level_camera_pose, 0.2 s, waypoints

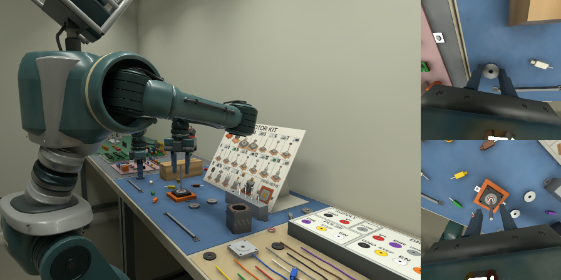R -106 281 1019, 1 100 -1, 98 -1 -21, 38. L -315 370 1249, 1 100 0, 30 0 -95, 36. Base. Camera 386, 0 16 99, 100 -1 0
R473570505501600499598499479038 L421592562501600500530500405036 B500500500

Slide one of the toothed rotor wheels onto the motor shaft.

R473570505501600499598499479052 L421592562501600501530500405032
